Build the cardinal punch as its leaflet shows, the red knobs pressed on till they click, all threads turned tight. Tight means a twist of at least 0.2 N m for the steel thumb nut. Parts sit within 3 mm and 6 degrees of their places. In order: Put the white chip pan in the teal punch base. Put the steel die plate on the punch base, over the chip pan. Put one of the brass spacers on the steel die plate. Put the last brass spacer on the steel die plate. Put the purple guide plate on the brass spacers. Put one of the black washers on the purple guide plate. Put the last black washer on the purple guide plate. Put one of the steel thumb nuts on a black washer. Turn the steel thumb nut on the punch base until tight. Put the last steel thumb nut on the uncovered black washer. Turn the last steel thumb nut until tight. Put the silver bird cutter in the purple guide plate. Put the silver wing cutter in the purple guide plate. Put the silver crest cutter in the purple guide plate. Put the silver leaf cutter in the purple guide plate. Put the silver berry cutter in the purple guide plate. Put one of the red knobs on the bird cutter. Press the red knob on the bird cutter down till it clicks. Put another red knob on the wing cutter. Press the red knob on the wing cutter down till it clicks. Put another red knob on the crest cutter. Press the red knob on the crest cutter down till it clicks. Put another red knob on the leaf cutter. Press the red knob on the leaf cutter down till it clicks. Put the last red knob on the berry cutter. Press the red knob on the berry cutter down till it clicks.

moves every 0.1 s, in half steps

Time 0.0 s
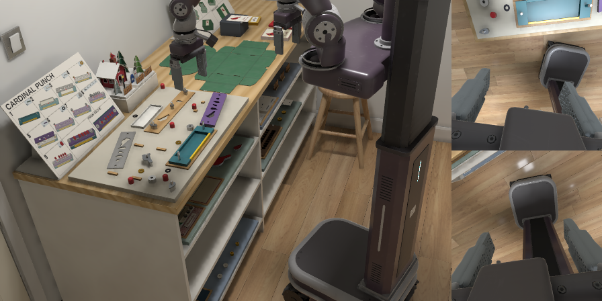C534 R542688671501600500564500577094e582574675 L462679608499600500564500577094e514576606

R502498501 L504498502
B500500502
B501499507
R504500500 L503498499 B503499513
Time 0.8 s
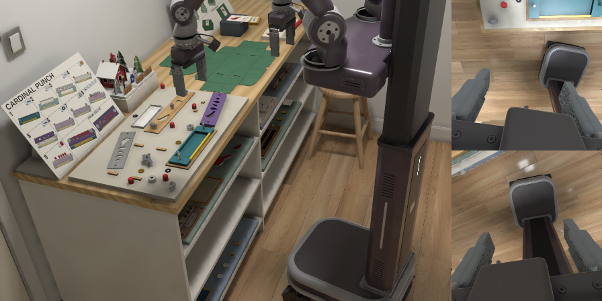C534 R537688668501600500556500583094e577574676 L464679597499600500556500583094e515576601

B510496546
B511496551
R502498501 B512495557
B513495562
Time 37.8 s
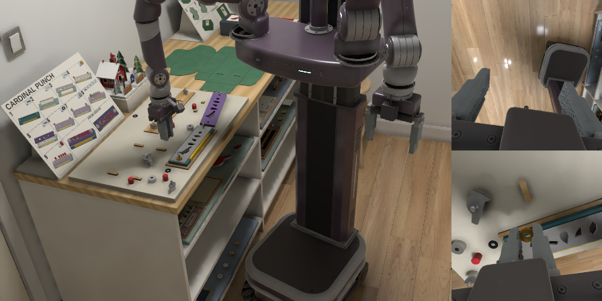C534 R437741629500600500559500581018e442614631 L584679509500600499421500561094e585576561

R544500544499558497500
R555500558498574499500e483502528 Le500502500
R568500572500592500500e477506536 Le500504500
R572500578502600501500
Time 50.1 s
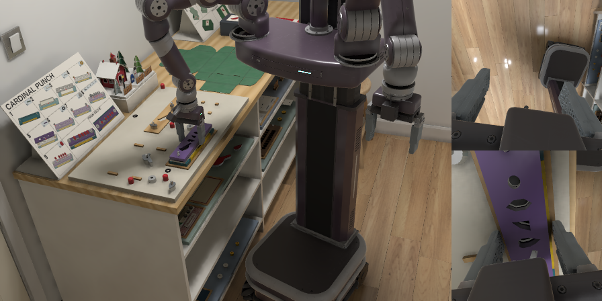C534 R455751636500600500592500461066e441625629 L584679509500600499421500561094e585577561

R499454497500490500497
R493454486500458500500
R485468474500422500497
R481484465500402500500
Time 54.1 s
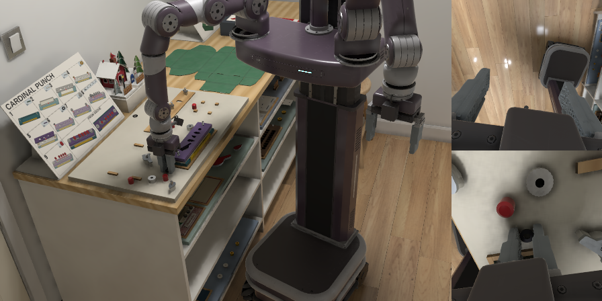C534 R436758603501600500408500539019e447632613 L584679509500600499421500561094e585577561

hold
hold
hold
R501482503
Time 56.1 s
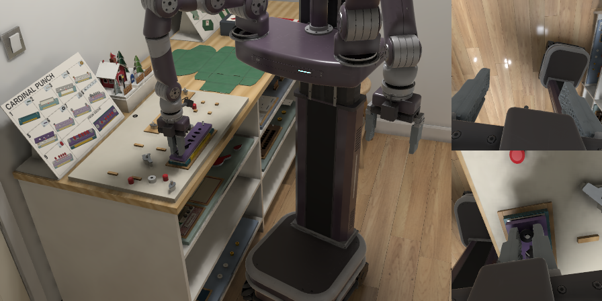C534 R445747612501600500408501539019e449619616 L584679509500600499421500561094e585577561

hold
hold
hold
R501510503
R501520503
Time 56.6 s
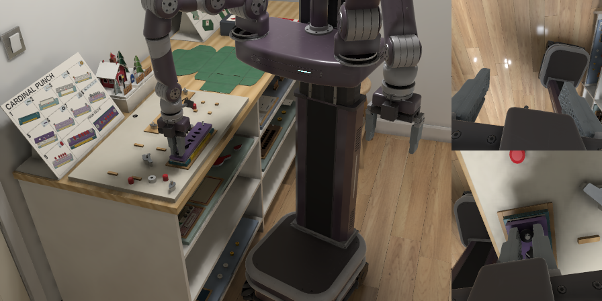C534 R445748612501600500408500539019e448620615 L584679509500600499421500561094e585577561

R501516503
hold
hold
hold
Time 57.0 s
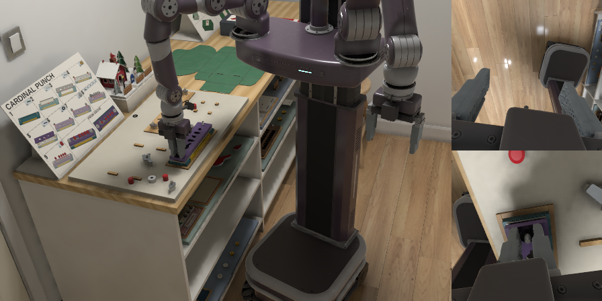C534 R445749612500600500408500539019e448622615 L585679509500600499421500561094e585577561

R502504501500500500511
hold
hold
R501502503
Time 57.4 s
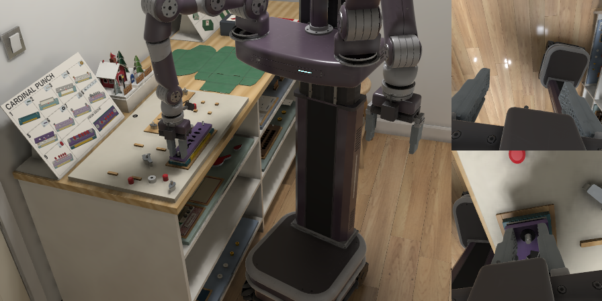C534 R446750612500600500408500539030e448622615 L584679509500600499421500561094e585577561

R500488504
R498462504500502500500
R483452528500522500500
R461464568500556500503
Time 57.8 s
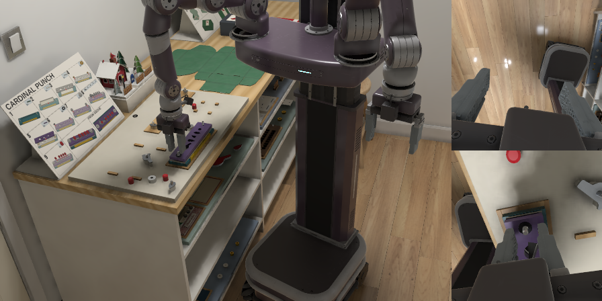C534 R444744614500600500411500545030e448616618 L584679508500600499421500561094e585577561

R444484600498582499504
R436496614498594499500
R432502618500600500500
R432502617501600498500
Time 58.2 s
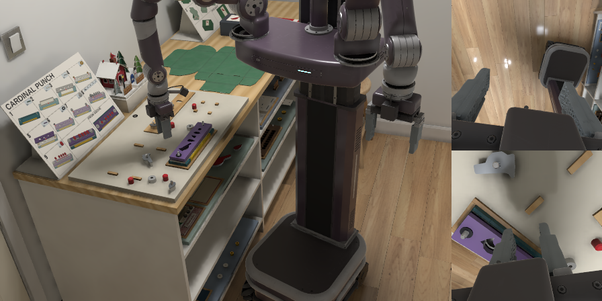C534 R431742636500600500456500590034e438615639 L584679509500600499421500561094e585577561

R433500615500600500503
R438500615500598500500
R439502617502598501500
R433500619502600501500
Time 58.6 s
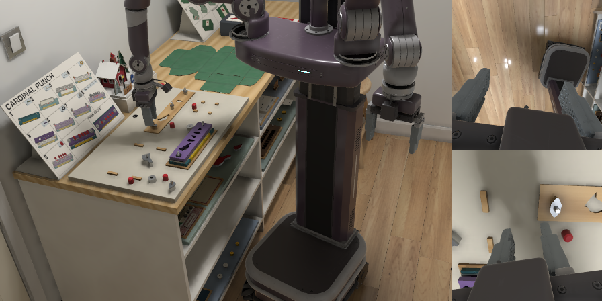C534 R417742660501600499527500596037e433617661 L584679509500600499421500561094e585577561

R434500617502598501504
R434500617502598501500
R436504614502598501500
R439512606502590501500
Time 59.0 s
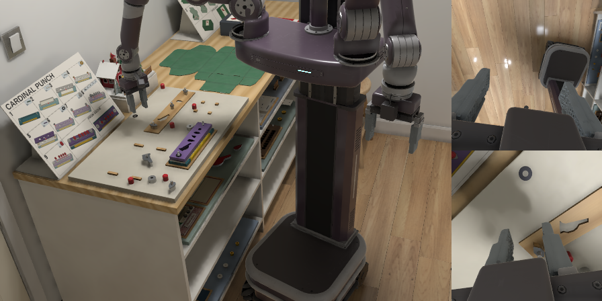C534 R403743684501600499584500555041e433623679 L584679509500600499421500561094e585577561

R454522582504570502500
R477534547504538502500
R492532518502516501500
R498516504
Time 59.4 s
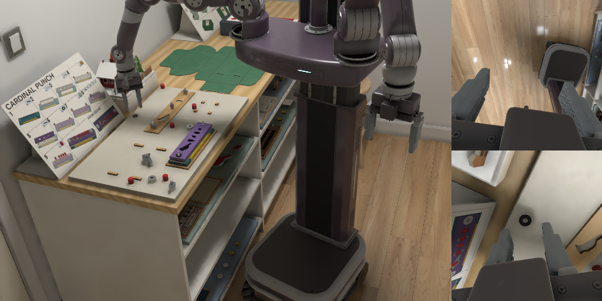C534 R397749695501600500597499524041e433633685 L584679509500600499421500561094e585577561

hold
hold
R503498499
R502510501500500500492
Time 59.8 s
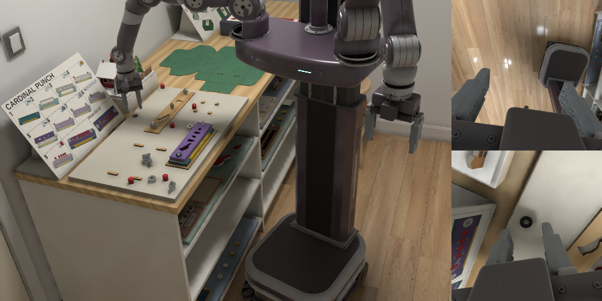C534 R396750695501600500597499524041e433634685 L584679509500600499421500561094e585577561

R501530503
R501540503500500500497
R502538501
R502526501
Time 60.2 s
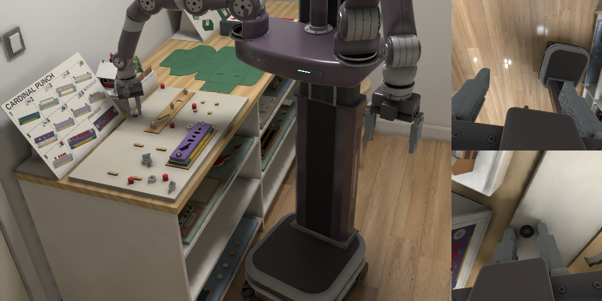C534 R396757696502600500597499524030e432641686 L584679509500600499421500561094e585577561

hold
R502502501501500503471
hold
R502502501
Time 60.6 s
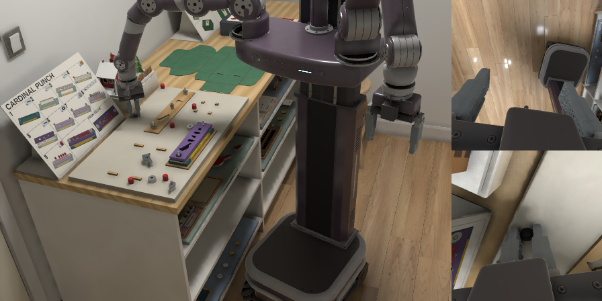C534 R396758696500600500597500524018e432642686 L584679509500600499421500561094e585577561

hold
hold
hold
R502476501
R507448499
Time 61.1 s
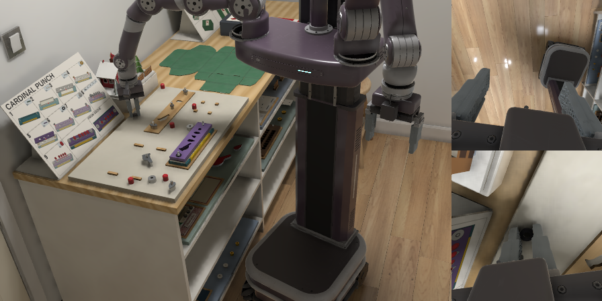C534 R396755696500600500597500524018e432641686 L584679509500600499421500561094e585577561

R525422487500506500500
R554416472498514499500
R584438454499522497500
R607472443499528497500
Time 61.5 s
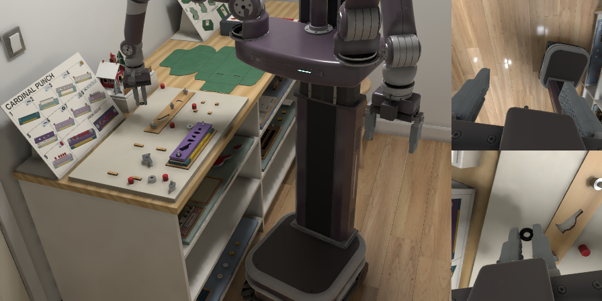C534 R409742689500600500599500512018e434621683 L584679509500600499421500561094e585577561

R616492438499530497500
R617498434498530499500
R616500436498530499500
R618498437499532497500
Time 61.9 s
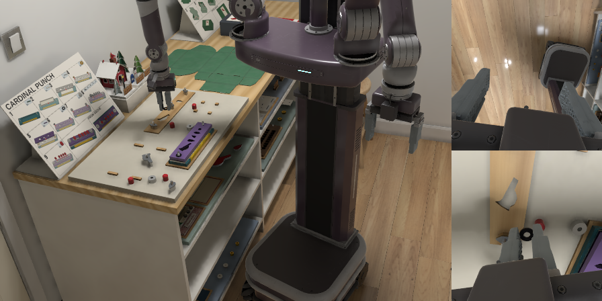C534 R433741675500600500599500490018e436614676 L584679509500600499421500561094e585577561

R616498436499532497500
R616500436498530499500
R613500439498528499500
R602500445498526499500e491532428 Le500502500
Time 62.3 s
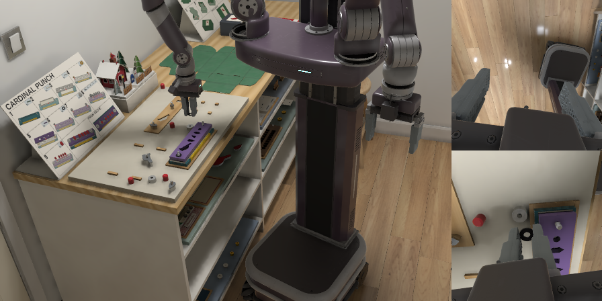C534 R457741662501600500595499468018e436616664 L584679509500600499421500561094e585577561

R574508461500520500500
R543516478500512500500
R519514491
R507504499
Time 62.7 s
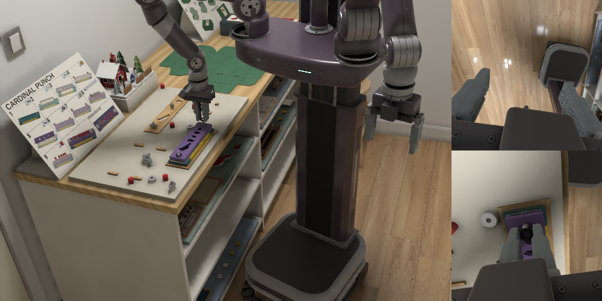C534 R465744657501600501592500461018e434623654 L584679509500600499421500561094e585577561

hold
hold
R498506504
R496512505
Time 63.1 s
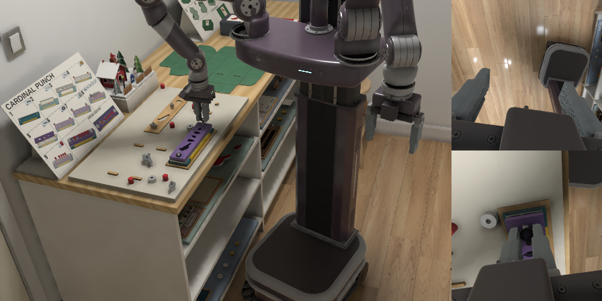C534 R465744658501600500592499461018e434624654 L584679509500600499421500561094e585577561

R498514504
R499512502
hold
hold
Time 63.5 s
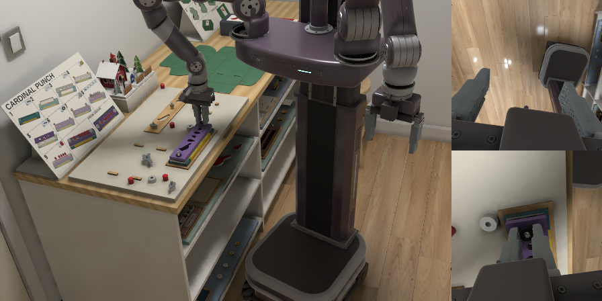C534 R464747658501600500592499461018e433626655 L584679509500600499421500561094e585577561

hold
R502510501
R502520501
R501516503
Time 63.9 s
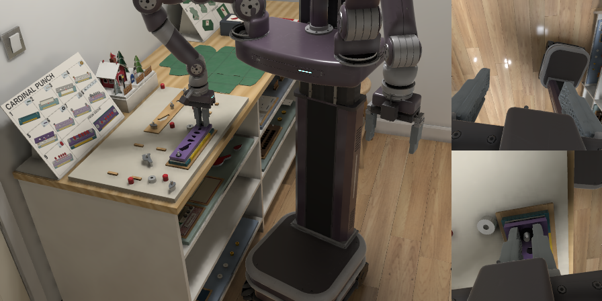C534 R464749658501600501592499461018e433629655 L584679509500600499421500561094e585577561

hold
hold
R502502501500500500512
hold
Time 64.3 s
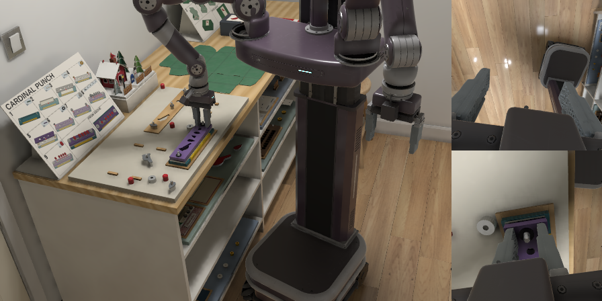C534 R464749658500600500592500461029e433629655 L584679509500600499421500561094e585577561

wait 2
R501498503
R501478503
R498456504500494500504
R490458508500460500500
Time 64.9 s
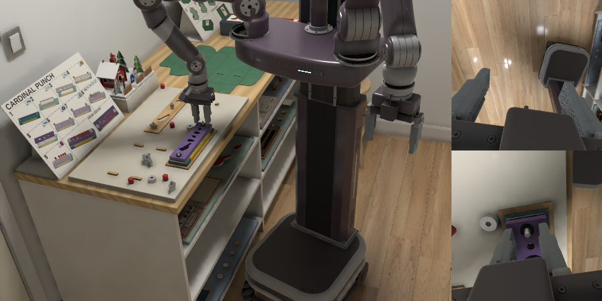C534 R464745658501600500593500463034e434625655 L584679509500600499421500561094e585577561

R481472513500424500504
R475488517500404500500
R471498520498398499505
R470502522500394500500
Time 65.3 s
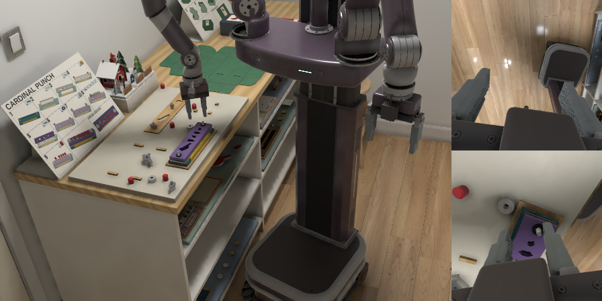C534 R459742661501600500597499526043e435619661 L584679509500600499421500561094e585577561

R471504520500396500503
R473508516500400500500
R476516515500410500500
R486528511500442500500
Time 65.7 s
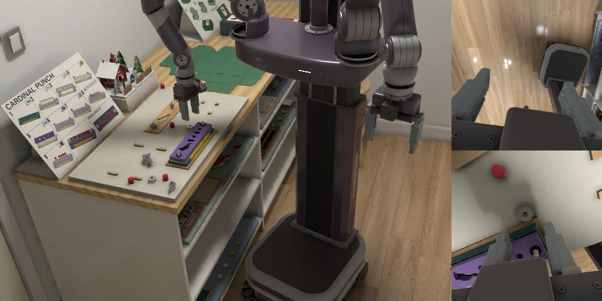C534 R453744665501600500555500583046e435619666 L584679509500600499421500561094e585577561

R495534506500474500500
R501522503
R502506501
hold
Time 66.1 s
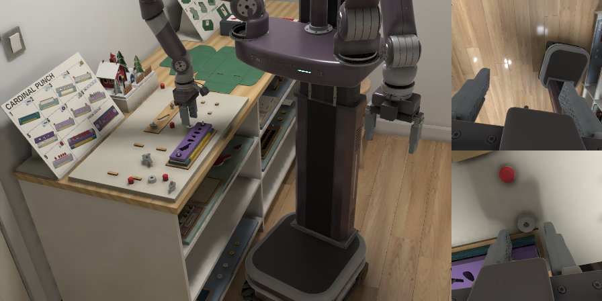C534 R452749665501600500545500589046e433624667 L584679509500600499421500561094e585577561

hold
R499518502500500500491
R497536503
R498538504
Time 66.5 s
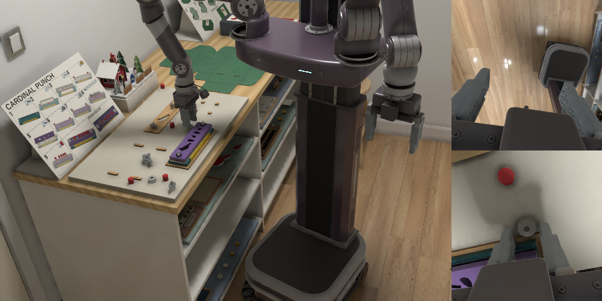C534 R452753666501600500545499589037e433628667 L584679509500600499421500561094e585577561

R501530503
R502516501
hold
hold
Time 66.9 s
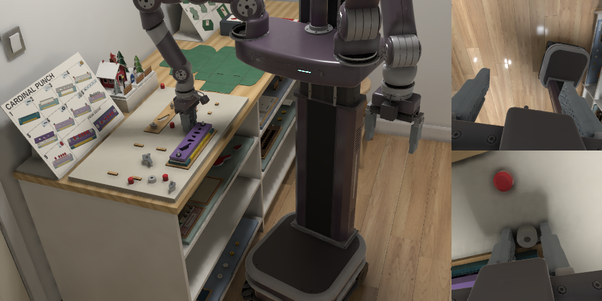C534 R452757666501600500545499589037e432632667 L584679509500600499421500561094e585577561

R502498501499500502464
hold
hold
hold
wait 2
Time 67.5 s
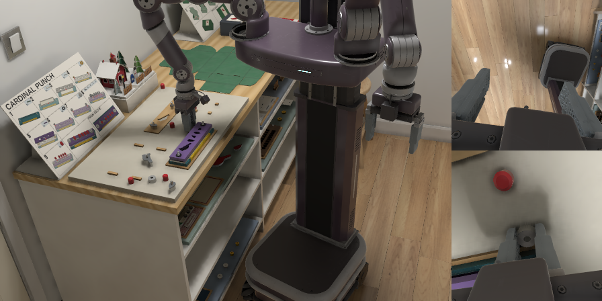C534 R452757666501600500546500589024e432632667 L584679509500600499421500561094e585577561

R501472503
R500444500500494500500
R499424488500472500500
R499416473500444500500
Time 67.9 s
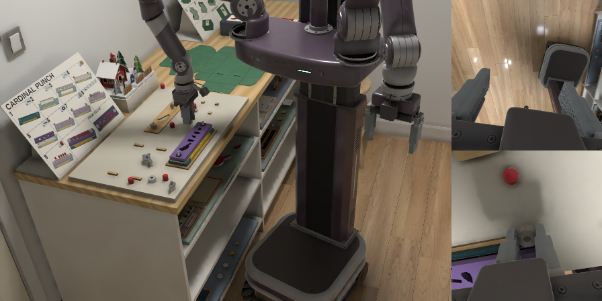C534 R451747665500600500538500593024e434622666 L584679509500600499421500561094e585577561

R498440460500416500500
R497474453500398500500
R496494450500390500500
R494498449500388500500e501498439 Le500502500
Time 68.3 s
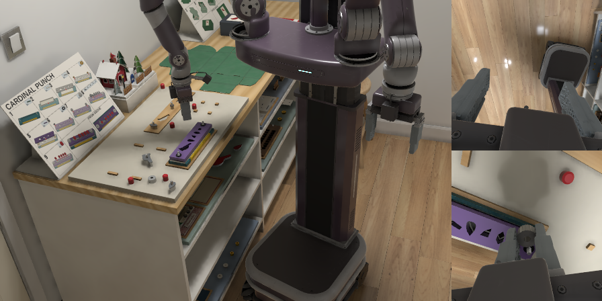C534 R450740655500600500470500595024e437613654 L584679509500600499421500561094e585577561

R494500449498388499500
R496500450498388499500
R496498450500388500500
R496498450500388500500
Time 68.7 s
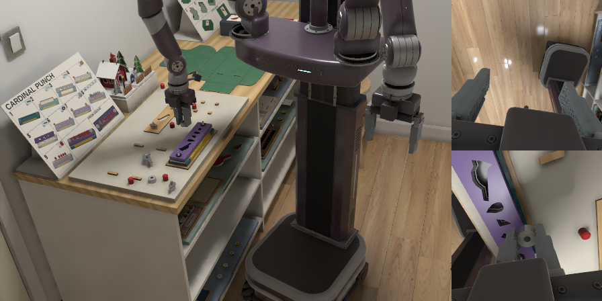C534 R449740644501600501409501542024e439613641 L584679509500600499421500561094e585577561

R494498449497390501500
R496498450497388501500
R496498450497388501500
R496498450500390500500
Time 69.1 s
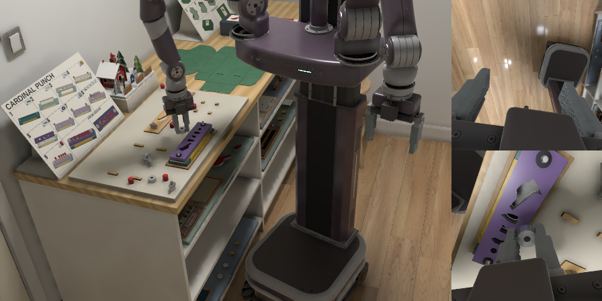C534 R448740633501600500408501462024e443613631 L584679509500600499421500561094e585577561

R493498451500390500500
R493498451498388499500
R495498452498388499500
R495498452497390501500
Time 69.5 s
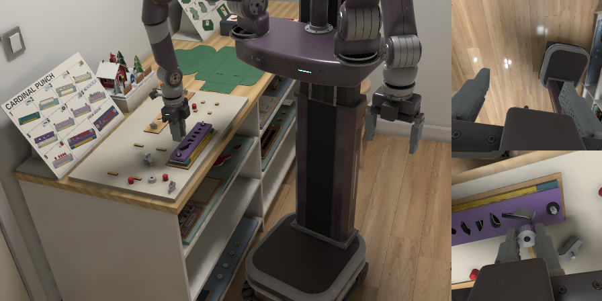C534 R447740622501600501465501406024e447612623 L584679509500600499421500561094e585577561

R495498452497394501500
R496500459499406502500
R498508471500430500500
R500516485500458500500
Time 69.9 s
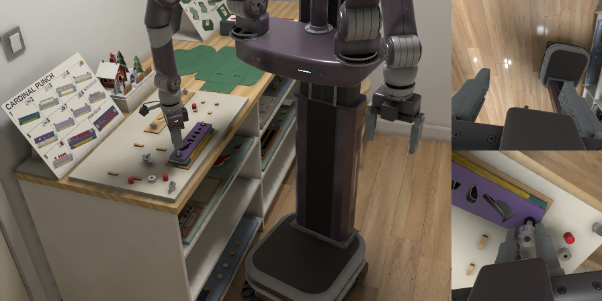C534 R446741613501600500531500405024e451613618 L584679509500600499421500561094e585577562

R500512496498482499500
hold
hold
R503498503500500500500
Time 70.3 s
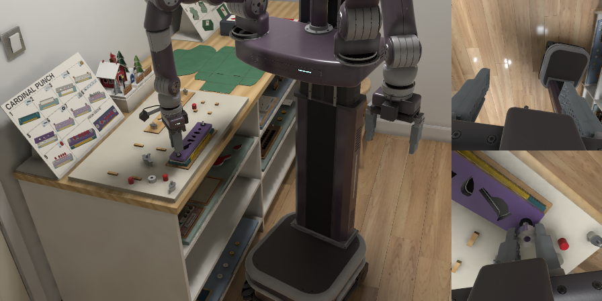C534 R445742612501600500539500408024e450615617 L584679509500600499421500561094e585577562

R502500501
R501506503
R502514505
R500516504
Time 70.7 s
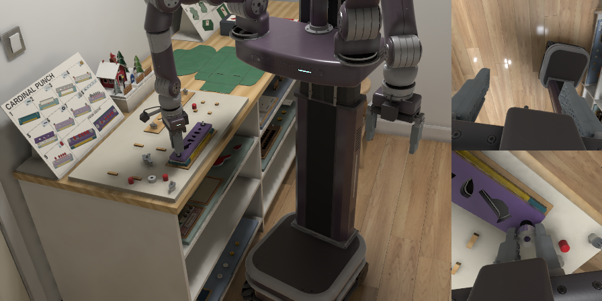C534 R446744612501600500539500408024e450617617 L584679509500600499421500561094e585577562

R499514502
hold
hold
R501498503
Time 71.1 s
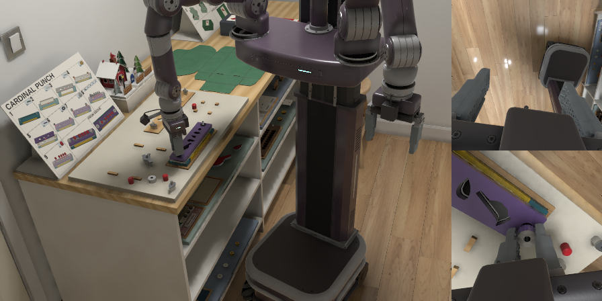C534 R445746612501600500539500408024e450619617 L584679509500600499421500561094e585577562

hold
hold
R502504501
R502508501500508500500
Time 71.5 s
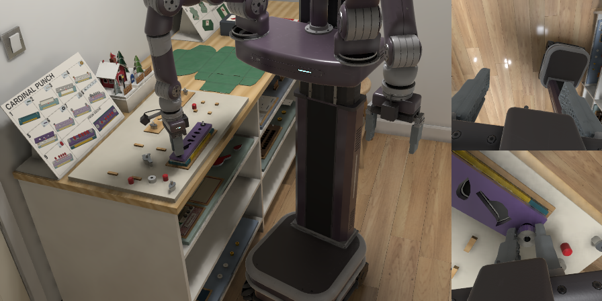C534 R446746613501600500539500408024e450619617 L584679509500600499421500561094e585577562

R501506503500546500500
R501502503499588502500
R501502503500608500500
R501502503500614500500
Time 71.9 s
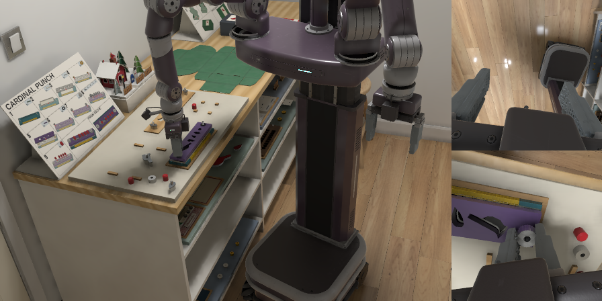C534 R446747613500600500487500401024e450620617 L584679509500600499421500561094e585577561

R501502503501614498500e494502495 Le500502500
R501502503501614498500e492502494 Le500504500
R502502501498614499500e492502494 Le500504500
R502502501498614499500
